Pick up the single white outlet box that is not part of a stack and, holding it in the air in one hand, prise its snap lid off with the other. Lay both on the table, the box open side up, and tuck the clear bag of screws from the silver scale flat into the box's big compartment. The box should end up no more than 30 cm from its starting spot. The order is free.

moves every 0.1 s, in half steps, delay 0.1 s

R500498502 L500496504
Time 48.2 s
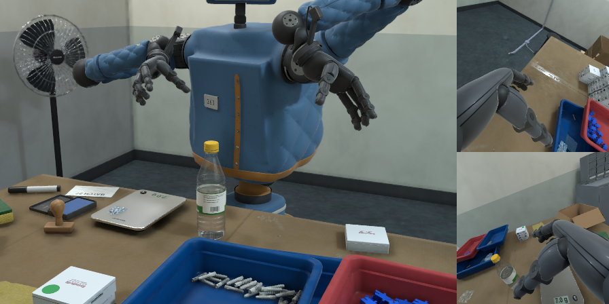C517 R462551558556555437428494431096t517487622i529606624m506607625r482607621e390552642 L559549492502565424411467470096t517513622i529394623m506393625r482393621e601488543

L502498504500498502500
L504498506500494504500
L508498512502488506500
L512498516504482510500e502496506
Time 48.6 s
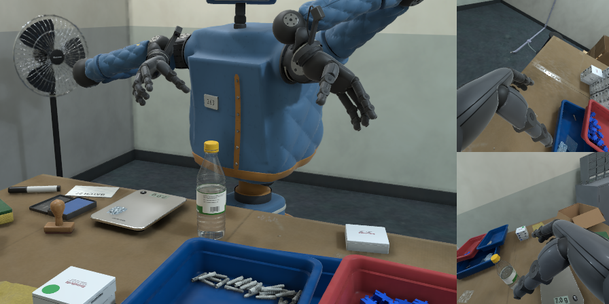C517 R462552558556555438428494431096t517487622i529606624m506607625r482607621e390552642 L560549493503566425413465465096t517513622i529394623m506393625r482393621e602488544

L515500520504478514500e502486516
L519502525504472516500e503486518
L519502525503470518500
R500498504 L519502523503470518500
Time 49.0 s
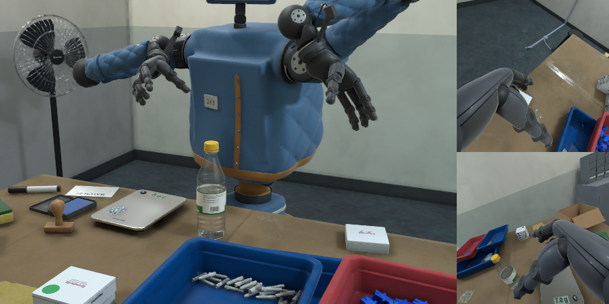C517 R462552558556555438428494431096t517487622i529606624m506607625r482607621e390552642 L564550497510569428427456448096t517513622i529394623m506393625r482393621e604486547

L519504523505470518500
L519506523505468518500
L519506523505468518500
L517506523505470518500
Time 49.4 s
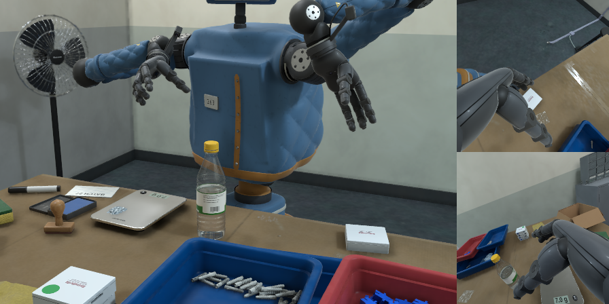C517 R462552558556555438428494431096t517487622i529606624m506607625r482607621e390552643 L568552502516573434448450431096t517513622i529394623m506393625r482393621e609490550

L517506521506470516500
L517508519506470516500
L515510518504470516500
L515510518506468516500
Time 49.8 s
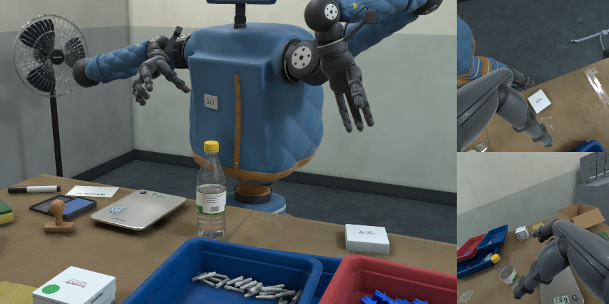C517 R462552558556555438428494431096t517487622i529606624m506607625r482607621e390552643 L572555506521578441472447420096t517513622i529394623m506393625r482393621e614493553

L516510516506468516500
L516512516506470516500e514506516
L516514516506470516500e512504516
L514514514506468516500
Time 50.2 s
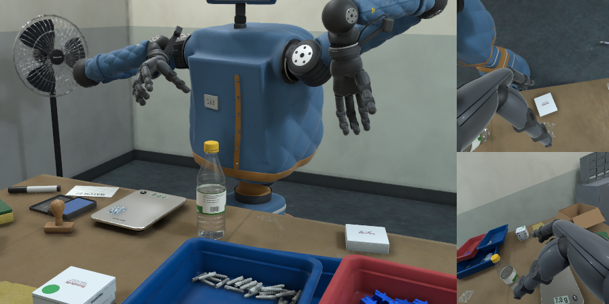C517 R462552558556555438428494431096t517487622i529606624m506607625r482607621e390552643 L575558509524583450499449414096t517513622i529394623m506393625r482393621e618495557

L514516512508468516500e516518508
L514518512508470516500e518522509
L512520510508470516500
L512522510508470514500
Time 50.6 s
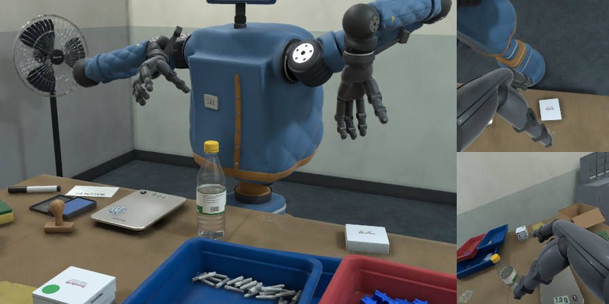C517 R462551558556555438428494431096t517487622i529606624m506607625r482607621e390552643 L578563512523589461526456414096t517513622i529394623m506393625r482393621e622498560

L512524508508468514500
L510524506508468514500
L508528506508470514500
L508530504508470514500
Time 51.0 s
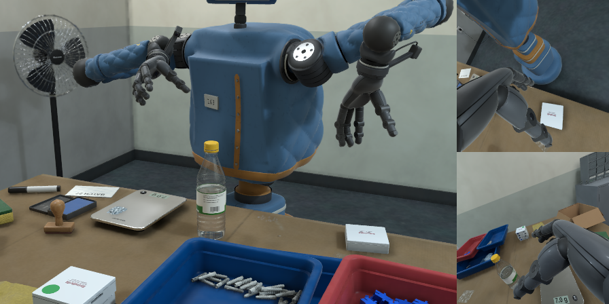C517 R462552558556555438428494431096t517487622i529606624m506607625r482607621e390552643 L580570513521594472550465421096t517513622i529394623m506393625r482393621e624500563

L508532502508468514500
L506532500510468514500
L504536498510470514500
L504540496510470514500
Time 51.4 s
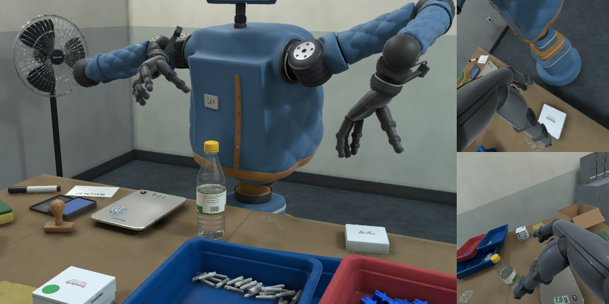C517 R462552558556555438428494431096t517487622i529606624m506607625r482607621e390552643 L581578513516597484571477434096t517513622i529394623m506393625r482393621e626504563

L502544494510470514500
L500546492510470514500
L498548490510470514500
L496552486512470512500
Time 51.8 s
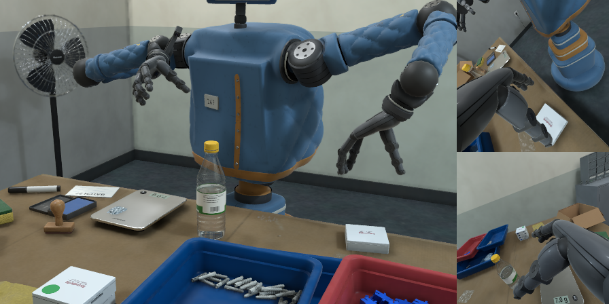C517 R462552558556555438428494431096t517487622i529606624m506607625r482607621e390552643 L581589511508600495587491451096t517513622i529394623m506393625r482393621e627509560

L495558482512470512500
L493564480512470512500
L493562480512472512500
L493554480512476510500
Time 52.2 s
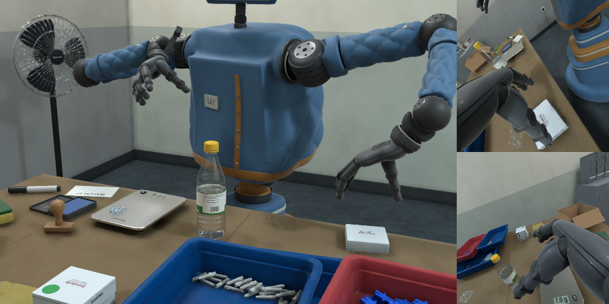C517 R462552558556555438428494431096t517487622i529606624m506607625r482607621e390552643 L580603506498600506596503472096t517513622i529394623m506393625r482393621e627517553

L492542484508482508500
L494528492504488504500
L498512496502492502500
L500502500
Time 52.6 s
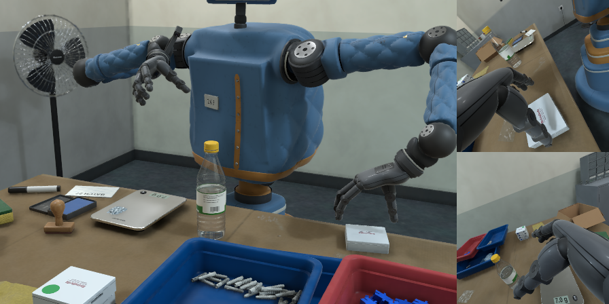C517 R462552558556555438428494431096t517487622i529606624m506607625r482607621e390552643 L578611504493599510598509483096t517513622i529394623m506393625r482393621e626522549

L500498502
hold
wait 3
L500492504
hold
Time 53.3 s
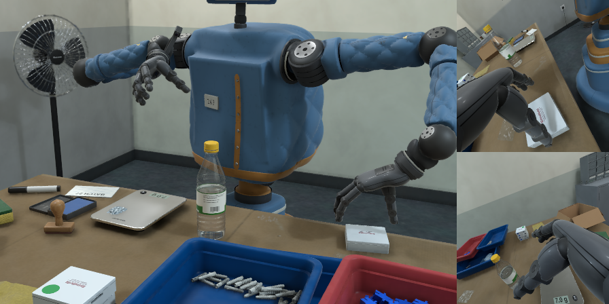C517 R462552558556555438428494431096t517487622i529606624m506607625r482607621e390552643 L578610504493599510598509483096t517513622i529394623m506393625r482393621e626522549

hold
hold
L500502502
L502508502
L504514500
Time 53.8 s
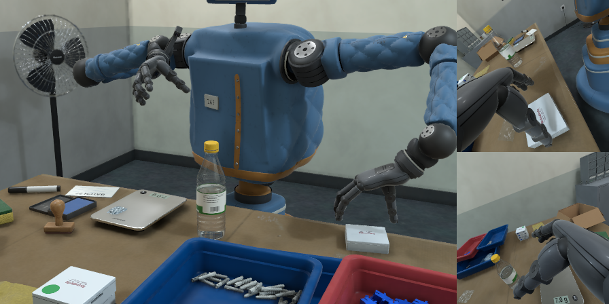C517 R462552558556555438428494431096t517487622i529606624m506607625r482607621e390552643 L578611504493599510598509483096t517513622i529394623m506393625r482393621e626522549

L504518498
L502522498
L502524500500502500500
L502522502
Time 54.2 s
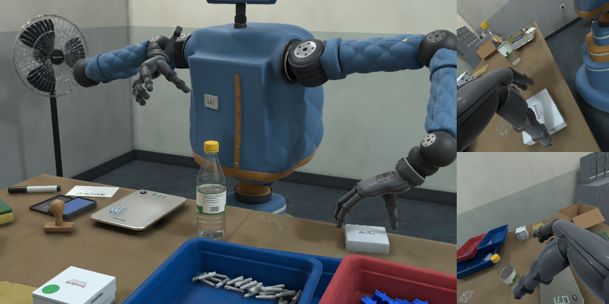C517 R462552558556555438428494431096t517487622i529606624m506607625r482607621e390552643 L579616503493599510598509483096t517513622i529394623m506393625r482393621e625525547

L500520502
L500516502
L500514504
L500508504
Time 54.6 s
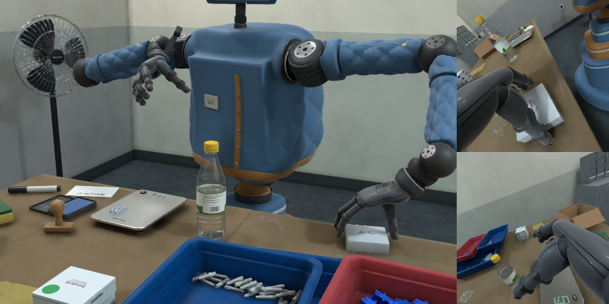C517 R462552558556555438428494431096t517487622i529606624m506607625r482607621e390552643 L579621503493599510598509482096t517513622i529394623m506393625r482393621e624527545

L500504502
hold
hold
hold
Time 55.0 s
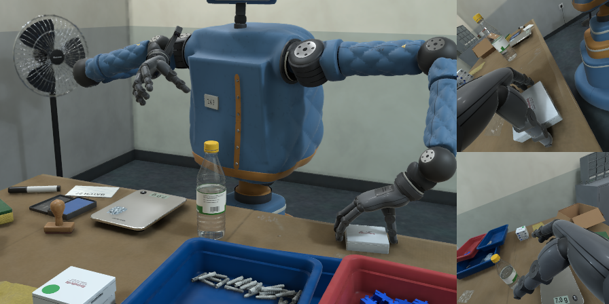C517 R462552558556555438428494431096t517487622i529606624m506607625r482607621e390552643 L579622503493599510598509482096t517513622i529394623m506393625r482393621e623528544

hold
L500498502
L500500502
hold
L500500502
hold
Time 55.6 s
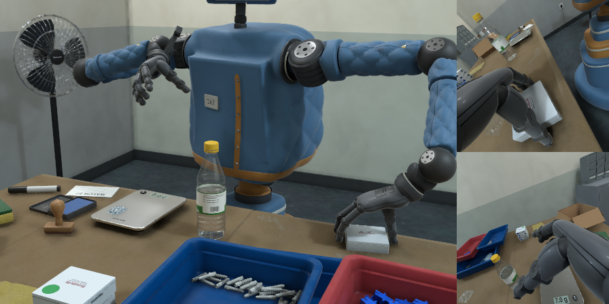C517 R462552558556555438428494431096t517487622i529606624m506607625r482607621e390552643 L579623503493599510598509482096t517513622i529394623m506393625r482393621e623528544

hold
hold
R502496500500500496500 L500496504t500496501i500504501m500505500r500505500
R504496496500500492500 L500494504
R506496492500500488500 L500492502i500504501m500505500r500505500
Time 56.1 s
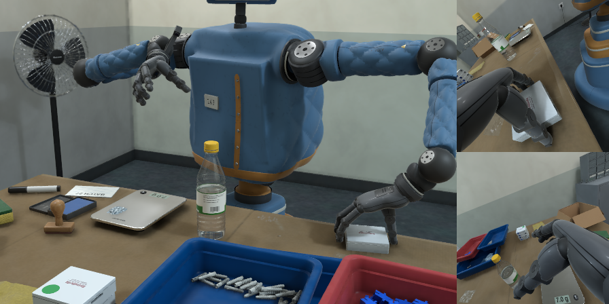C517 R463551557557553438428497431096t517487622i529606624m506607625r482607621e390553642 L579622503493599510598509482096t517510623i529397624m506397625r482397621e623528544

R508494488501500482500 L500492502t500494501i499506500m500505500r500505500
R510492484501498476500 L500492502t500492501m500505500r500505500
R513492482501498472500 Li500505500m500505500r500505500
R513492480501500472500 Lt500499500i500501500m500505500r500505500
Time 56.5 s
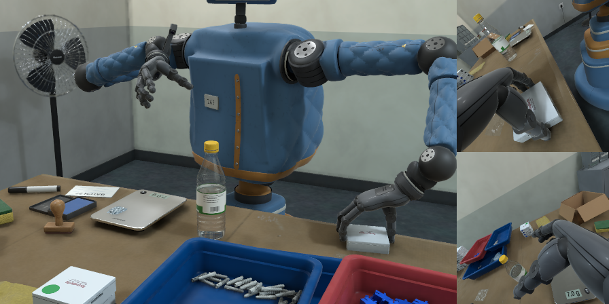C517 R465550553566543439429510430096t517487622i529606624m506607625r482607621e392557641 L579622503493599510598509482086t517504623i528402624m506402625r483402621e624527545

R513492480501500472500 Lm500501500r500501500
R513492480501498472500 Lt500483502i499510501m500504500r500502500
R513492480501498472500 Lt501465500i499518501m500507500r500504500
R513492480501500472500e512520488 L500492502t502453497i498525501m500512500r500506501
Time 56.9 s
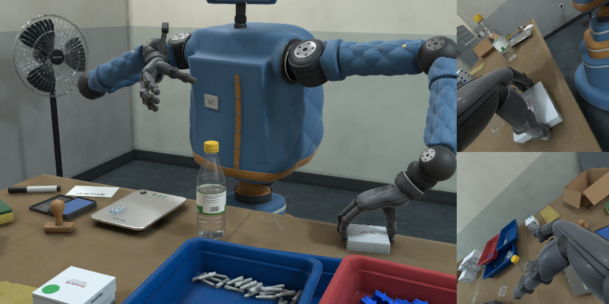C517 R468548548575529440434525430096t517487622i529606624m506607625r482607621e395562638 L579622503493599510598509482082t517503624i528404625m506403624r483403621e624527545

R515492478501500472500 L500486502r500507501
R515494478501498472500 L496476502t503456496i498526500m500513500
R513494480501498472500 L490466500502498500500i498526500
R513494480501500472500 L478454495504496502500i498526500
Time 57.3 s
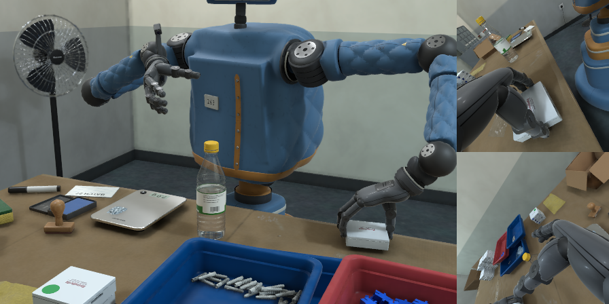C517 R472547543580513441441540429096t517487622i529606623m506607625r482607621e399568636 L578617503493599511598509483081t516502624i528404625m506404625r483403621e624526546

R515492480501500470500 L462446489506496504500i498526500
R515492478501498472500 L442444482510494508500
R513492478501498472500 L427444478512492510500
R513494478501500472500 L419442476514490510500
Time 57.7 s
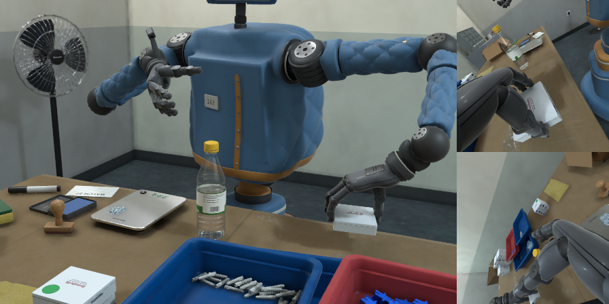C517 R475545537581496442452552429096t517487622i529606623m506607625r482607621e404574632 L566606499487598517598515488081t516502624i528404625m506404625r483403621e623526544

R515494480501500472500e524522487 L417442478516490510500
R515492478501498472500 L419440478516490510500
R515492478501498472500 L419438482516490510500
R515492478501500472500 L420434486516488512500
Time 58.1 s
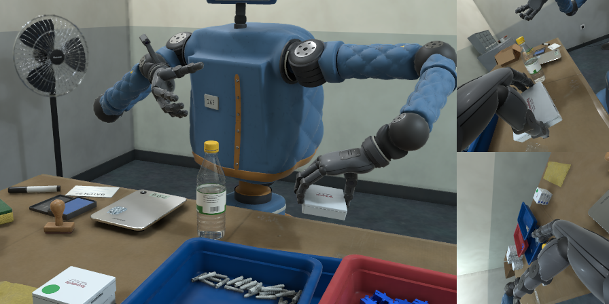C517 R478543532579479443465562430096t517487622i529606623m506607625r482607621e410579629 L548593494478594528597523498081t516502624i528404625m506404625r483403621e619531538

R515494478501500472500 L422432488516488512500t505456496i498526500r500507501
R515492476501498472500 L422432490518488513500
R513492476501498472500 L424430494518488515500
R513494476501500472500 L426428500518488515500
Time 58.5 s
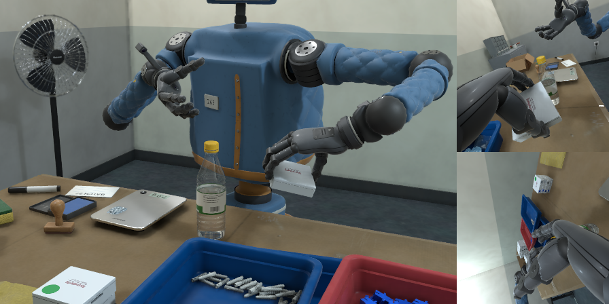C517 R481542526574463443480569430096t517487622i529606623m506607625r482607621e417584626 L530578491467587537594532510081t518502624i528404625m506404625r483404621e615535533

R515492476499500472500 L428424506520486515500
R515492474499498472500 L434422510520486515500
R513492474501498472500e533510483 L438420514520486515500
R511492474501500472500e531506483 L439420520522486515500
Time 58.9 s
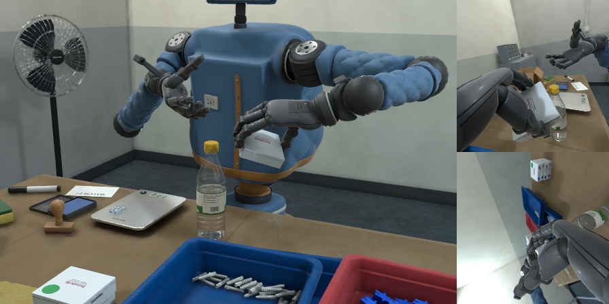C517 R484540520564448444496571430096t517487622i529606623m506607625r482607621e426588623 L515562493454576545589539525081t518502624i528404625m506404625r483404621e611538530

R511494474499500474500e524500485 L445418528522484517500
R509494478499498480500e514496486 L453416535522484517500
R506494486498498486500e506492488 L459416541522486517500
R502494494500500492500e498492492 L461422545522486515500
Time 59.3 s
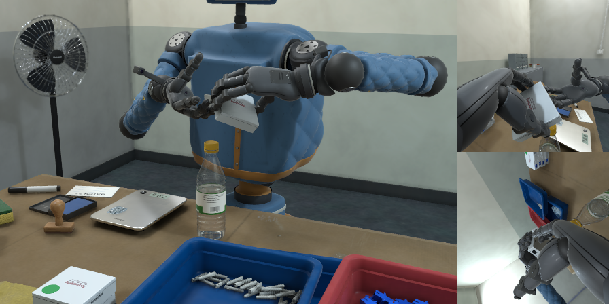C517 R485539514556438445509570429096t517487622i529606623m506607625r482607621e430588620 L503543500440562551580543541081t518502624i528404625m506404625r483404621e611536530

R500496500e494490496 L465432547520486513500
R500498502e494494498 L469454545514490510500t502457496i498526500
Re496496498 L469476541510494508500
L469496533
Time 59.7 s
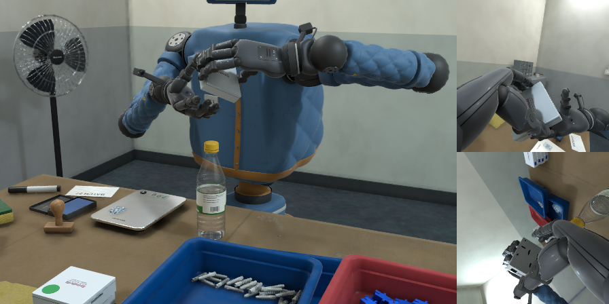C517 R485539514555437445509570430096t517487622i529606623m506607625r482607621e429587620 L495533509432551553573544553081t517502624i528404625m506404625r483404621e612535531

L471508527502498502500
L477512521
L483510518
L490506512
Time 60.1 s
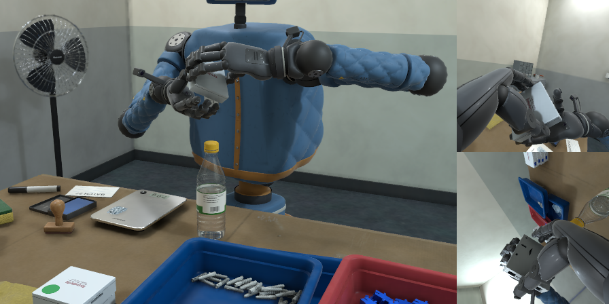C517 R485539514555438445509570430096t517487622i529606623m506607625r482607621e429587620 L490535513431549553572544554081t517502624i528404625m506404625r483404621e611537529

L494502508
L496500506
hold
hold
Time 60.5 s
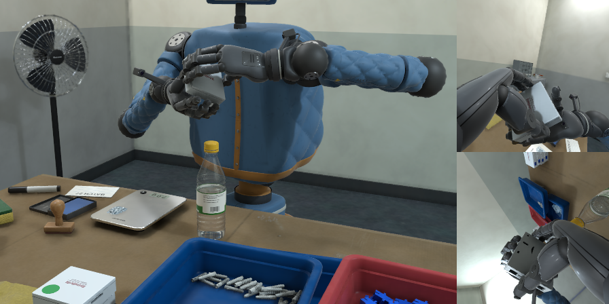C517 R485539514555438445509570430096t517487622i529606623m506607625r482607621e429587620 L489536514431550553572544554081t517502624i528404625m506404625r483404621e610537529

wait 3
R500494506
hold
R500496506
hold
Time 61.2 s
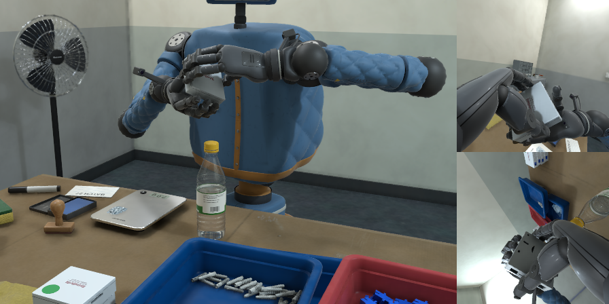C517 R485539514555438445509570430096t517487622i529606623m506607625r482607621e429587620 L489536514431550553572544554081t517502624i528404625m506404625r483404621e610537529

hold
Rt500501501i500498501m500498500r500498500
Rt500504501i500495501m500495500r500495500
Ri500499500
Rt500507501i500501500m500495500r500495500
Rt500509501m500495500r500495500
Rm500499500r500500499
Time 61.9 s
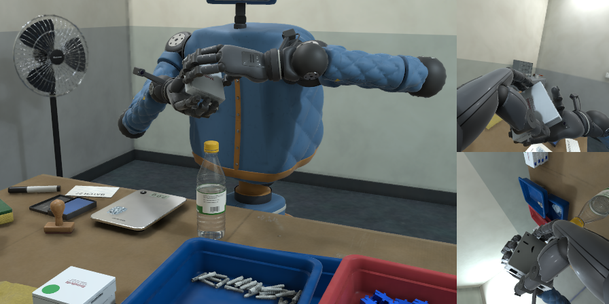C517 R485539514555438445509570430094t517493623i529606623m506602624r483601621e429587620 L489536514431549553572544554081t517502624i528404625m506404625r483404621e610537529

Rt500506500r500501500
Rt500505500m500501500
Rt500505500
Ri499493502m500497500r500498501
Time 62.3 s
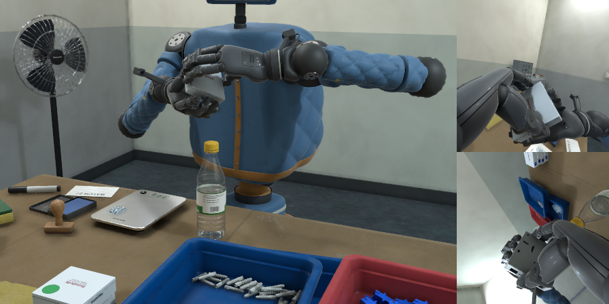C517 R485539514555438445509570430085t517501623i529604624m506602624r482602621e429587620 L489536514431550553572544554081t517502624i528404625m506404625r483404621e610537529

Rt500520500i499484504m500492501r500496501
Rt502536497i498476505m500487501r500494501
Rt502543494i498474504m500486500r500494501
Rt503545492i498475503m500484499r500494501 L502496502
Rt503545492i498472502m500483500 L504494500i498526500r500506500
Rt504545492i498473502m500484500 L508490496
Ri498474502r500494501 L512486492
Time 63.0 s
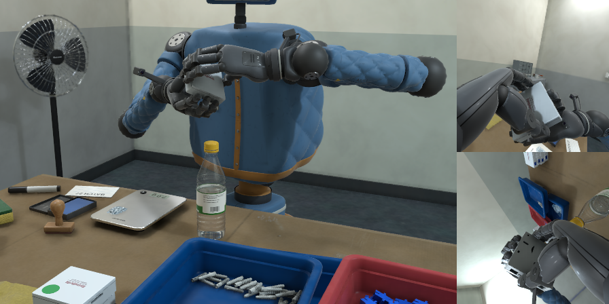C517 R486538514555437445509570430082t516502623i529601625m506600625r483601621e429587620 L490536514431550553572544553081t517502624i528404625m506404625r483404621e611537529

L514482488
L518478485
L523474481
Ri498473502r500495501 L525472477t502456496
